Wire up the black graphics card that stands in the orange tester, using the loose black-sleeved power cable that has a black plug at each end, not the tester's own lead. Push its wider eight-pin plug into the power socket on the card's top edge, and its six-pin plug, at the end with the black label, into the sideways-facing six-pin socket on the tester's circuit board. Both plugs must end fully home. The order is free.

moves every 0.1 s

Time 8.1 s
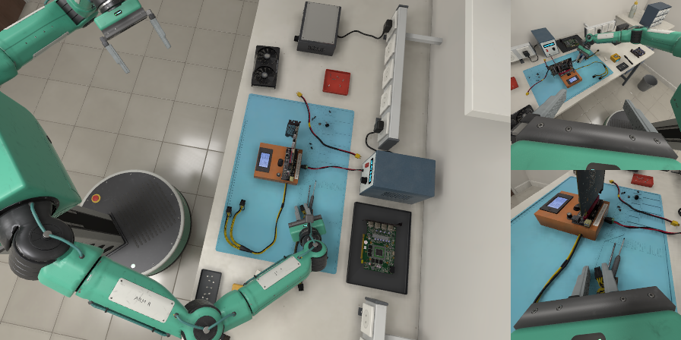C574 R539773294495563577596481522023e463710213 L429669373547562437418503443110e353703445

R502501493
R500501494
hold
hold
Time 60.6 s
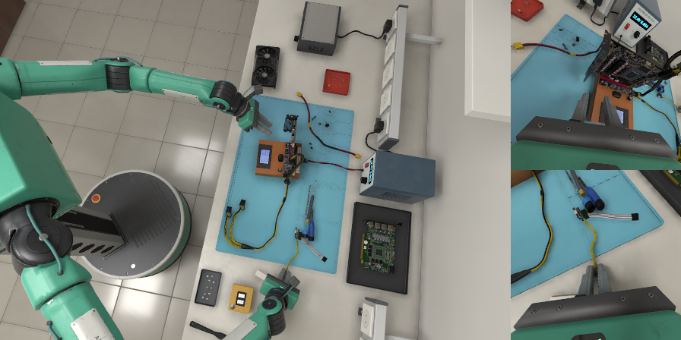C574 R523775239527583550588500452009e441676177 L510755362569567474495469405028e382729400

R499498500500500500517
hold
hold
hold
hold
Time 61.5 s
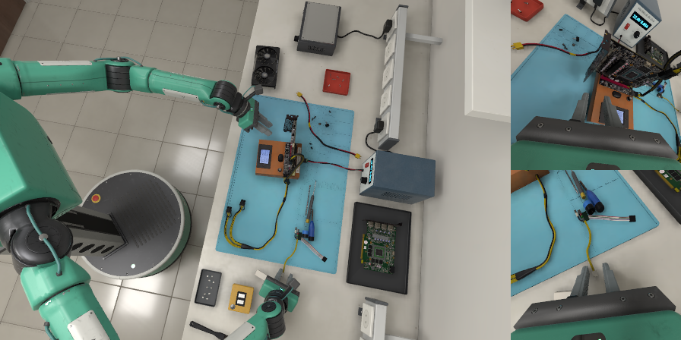C574 R522771237527583549588500452026e439675176 L510755362569567474495469405028e382729400

R493470489
R492465488
R493465488e482490488
R493470490e485495491
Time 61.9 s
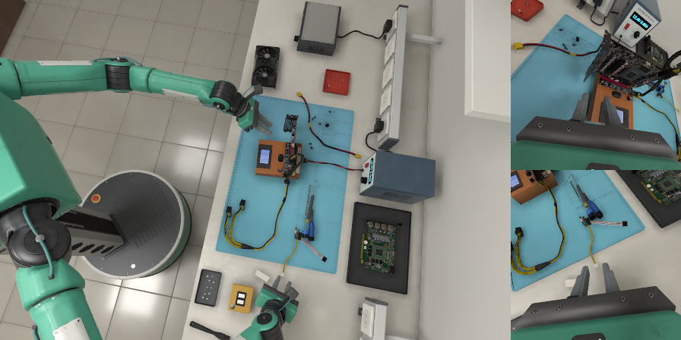C574 R520759233527583549588500452026e432669171 L510755362569567474495469405028e382729400

R495478493
R496486495
R498492498
hold
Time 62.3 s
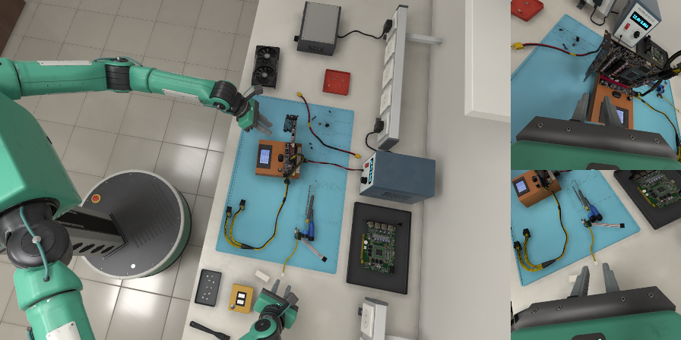C574 R519752230527583550588500452026e428667168 L510755362569567474495469405028e382729400

hold
R498499500
hold
hold
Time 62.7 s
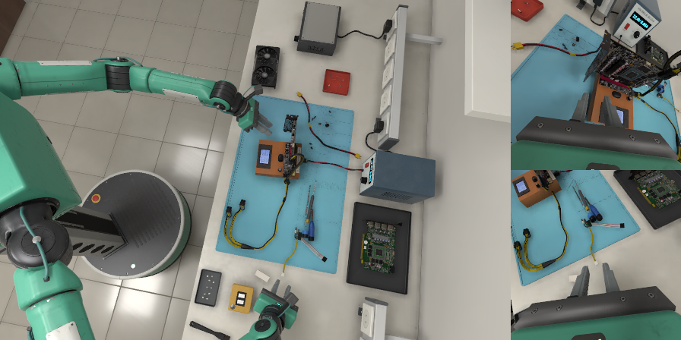C574 R518752230527583550588500452026e427667168 L510755362569567474495469405028e382729400

hold
hold
hold
hold
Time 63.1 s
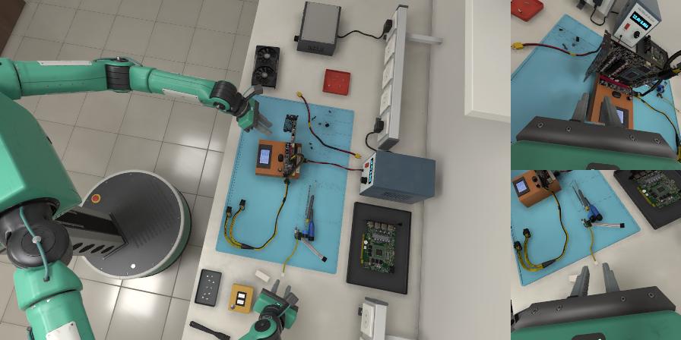C574 R518752230527583550588500452026e427667168 L510755362569567474495469405028e382729400

done
